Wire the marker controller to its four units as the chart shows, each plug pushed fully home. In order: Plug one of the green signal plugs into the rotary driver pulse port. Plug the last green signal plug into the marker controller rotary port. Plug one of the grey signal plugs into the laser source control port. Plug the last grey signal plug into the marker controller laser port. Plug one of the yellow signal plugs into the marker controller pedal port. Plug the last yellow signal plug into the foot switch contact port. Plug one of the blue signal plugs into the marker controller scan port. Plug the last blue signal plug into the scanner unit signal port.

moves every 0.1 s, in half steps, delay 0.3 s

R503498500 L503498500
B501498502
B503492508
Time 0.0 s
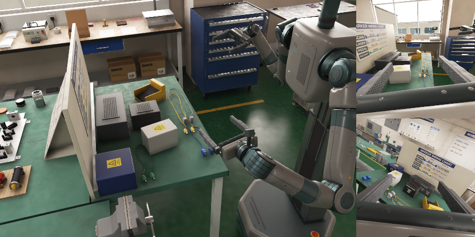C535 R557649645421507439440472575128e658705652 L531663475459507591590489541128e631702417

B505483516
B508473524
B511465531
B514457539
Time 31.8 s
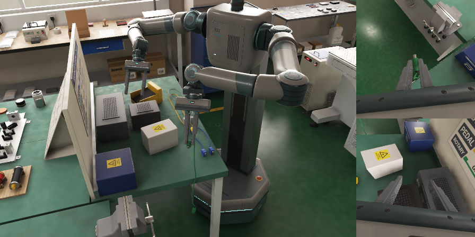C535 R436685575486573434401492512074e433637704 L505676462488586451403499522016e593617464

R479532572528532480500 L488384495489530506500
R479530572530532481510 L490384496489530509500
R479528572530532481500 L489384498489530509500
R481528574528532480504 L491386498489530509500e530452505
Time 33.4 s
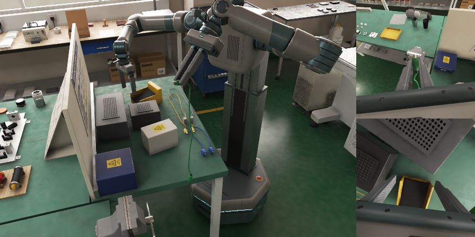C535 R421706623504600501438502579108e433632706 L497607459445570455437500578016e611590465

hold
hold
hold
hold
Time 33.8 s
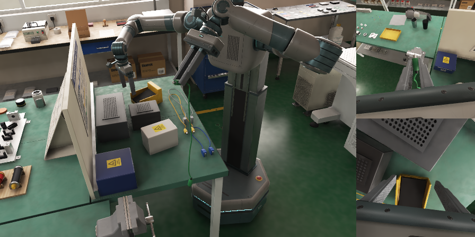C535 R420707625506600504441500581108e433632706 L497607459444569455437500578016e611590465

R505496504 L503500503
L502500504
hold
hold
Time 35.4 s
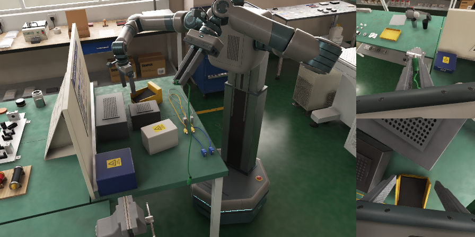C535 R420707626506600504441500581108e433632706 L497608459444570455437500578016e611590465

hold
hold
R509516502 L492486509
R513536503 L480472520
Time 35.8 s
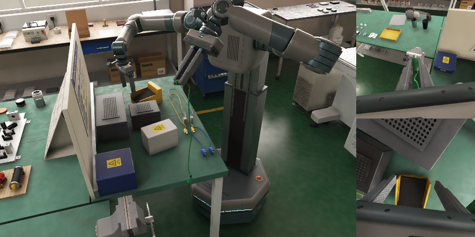C535 R420707626506600504441500581108e433632706 L497608459444570455437500578016e611590465

R514560505 L465462531e453466512
R510572504 L457462537
R506578502498500499500 L448472542
R504578501 L441482547
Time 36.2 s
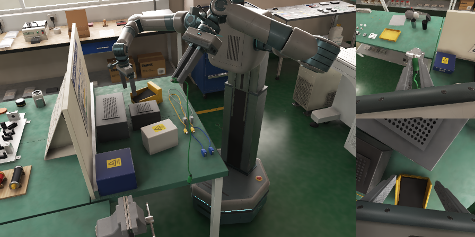C535 R421710626506600504441500581108e433632706 L495605461444570455437500578016e609589465

R507568504 L435492550
R512554508 L433498553
R518532513 L433500553
R525514517 L434500554
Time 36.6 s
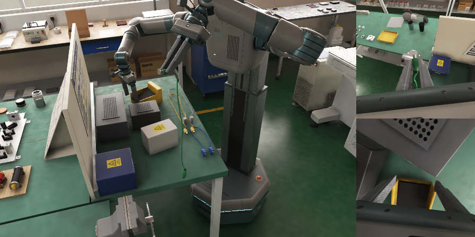C535 R422723626507600504441501581108e433637705 L485601467444570455437500578016e599584468

R531502519 L436500553
R537498524 L436500553
R546500529 L436498553e423486534
R551498536 L439496555e426484536
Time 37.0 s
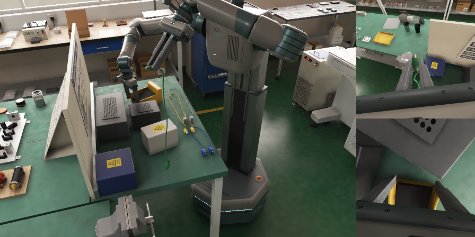C535 R424729627506600503441501581108e434639706 L473601476444570455437500578016e586581471

R555500537 L446502556
R552498535 L457512555
R542500528 L486530541501500498500
L516548527
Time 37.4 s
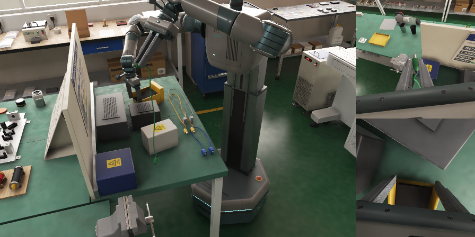C535 R427729630504600502441501581108e435634709 L461602484445570455437500578016e573579476

L542558516505500497500
L557562510505502497500
L570566508505504494500
L579572510505506491500
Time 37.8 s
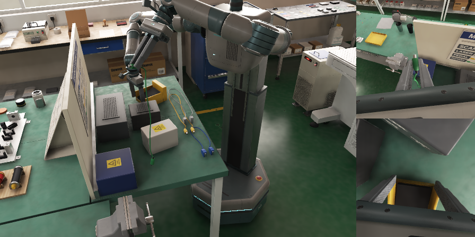C535 R431729633504600501441501581108e436631711 L458608491445570455437501578016e567579479

L587576510506506490500
L591578508508508488500
L593578506509508489500
R513498506 L592580504509510489500e570546468
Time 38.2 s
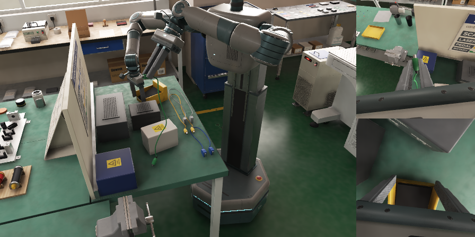C535 R432729633505600502441501581108e436631711 L469619493446573458439500579016e573586474

L592586501506512490500e573548471
L590592494506514490500e584554470
L589596490506518490500
L587598486506520490500
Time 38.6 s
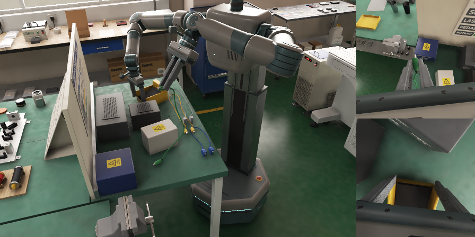C535 R432729633505600503441501580108e436631711 L483633493449578464443500582016e584593468

L585598484506520490500
L585600481505520488500
L582598479505520488500
L581598478505520488500e595554498
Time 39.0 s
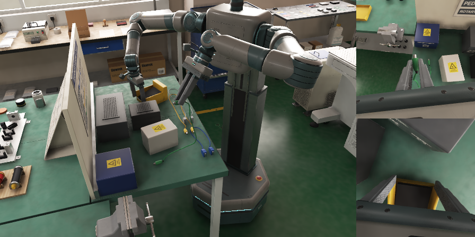C535 R432729633505600503441501580108e436631711 L497650492450582472452500588016e599603464

L575594475505520491500e592544504
L575592472505520491500
L572590470504518490500
L570590468502518491500
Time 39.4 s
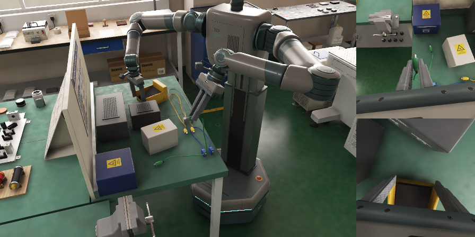C535 R432729633505600503441501580108e436631711 L509664489452586479461501592016e616614462

L570590468502518491500
L569588470502520491500
L559572475502516494500
L546554481501512496500
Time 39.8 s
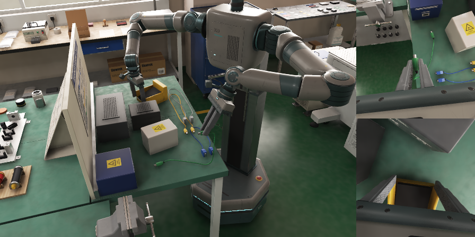C535 R432729633505600503441501580108e436631711 L522682483456589487473500596016e631620464

L529532488
hold
hold
hold
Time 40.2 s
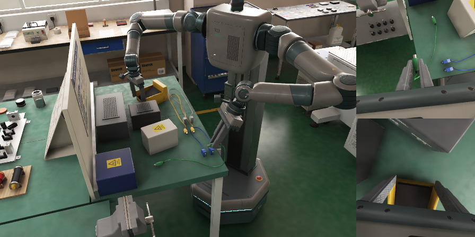C535 R432729633505600503441500580108e436631711 L531694479458590492482500598016e642625467

R501498498
R494494495 L504498501500502500500
R491474492
R491450492
R496420489500502503500
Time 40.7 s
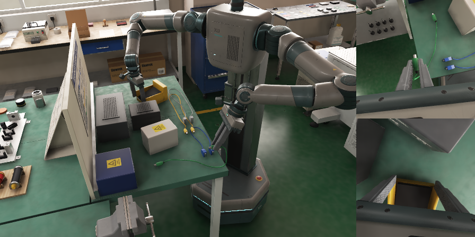C535 R432729633505600503441500580108e436632711 L532696478458591492482500598016e643626467

R503404481498502506490
R518410449496502507500 L502498501
R534428415495504509491
R545448388495504509500
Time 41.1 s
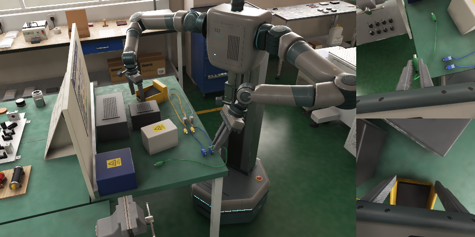C535 R430723632506600504441501581108e436630711 L532696478458591493483500599016e643626467

R547458376495504509491e463616388
R549462371495504509500
R549462371494504510491
R552462370494504510500e461564344
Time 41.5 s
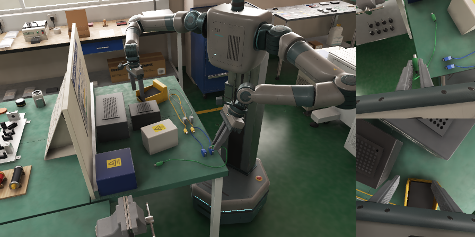C535 R434711623502600501442500582089e433636705 L532695479458591493483500599016e643626467

R551462372494504510491e458524341
R551462372495504509500e455486339
R550462373495504509491e461466338
R550460373495504509500e468450336
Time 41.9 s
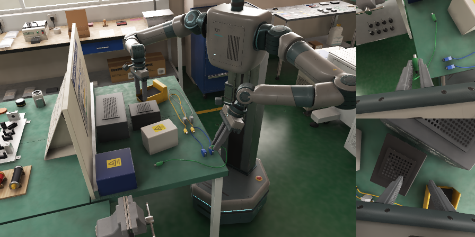C535 R441704602496600498444499583071e427653682 L532696478459591493483500599016e643626467

R550460373492504509491e475436343
R551460375492502509500e484424345
R551460375492502509491e495412344
R551460375493504508500e507412346
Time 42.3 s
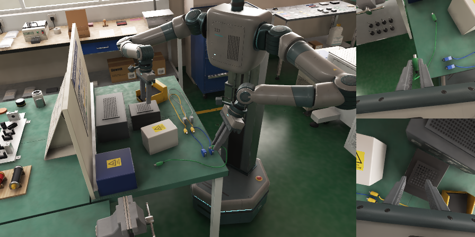C535 R450698580491599496447499585053e420649655 L532696478459591493483500599016e643626467

R550460373492504509495e520420350
R548462375492504509500
R550462376494504510500e540448363
R550462376493504508500e549442368
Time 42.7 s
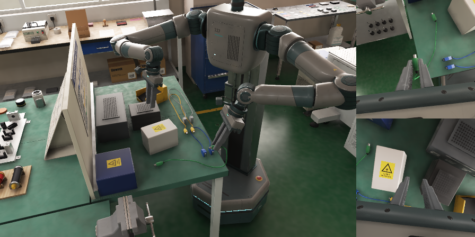C535 R459691556484598492448499586035e419636628 L532696478459591493483500599016e643626467

R548460375494504510500e555444373
R550462373492504509500e563458380
R548468375492502509500
R547496382491504511500
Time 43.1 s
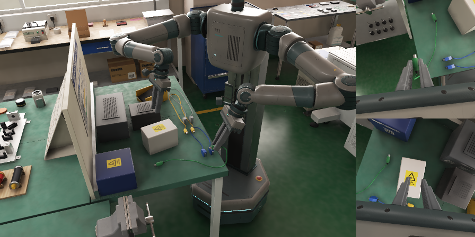C535 R468685535479597490451498587030e425625604 L532696478458591493483500599016e643626467

R541528392491504513500
R529572422491504513500
R517604454491504511500
R504628483491504511500
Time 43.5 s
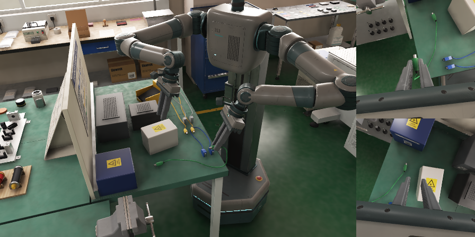C535 R476680513473595487453499588030e436619585 L532696478458591493483500599016e643626467

R500636497492504509500
R497636503493502508500
R500628503495502506500
R500606503
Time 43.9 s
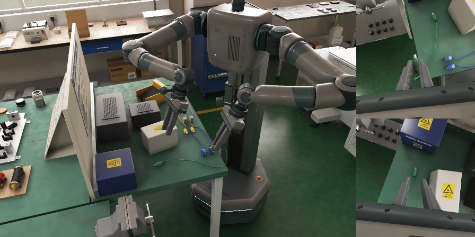C535 R480692503467593485455499589030e445628576 L532696478458591493483500599016e643626467

R500578503497500503500e514546502
R499544504e507522501
hold
hold
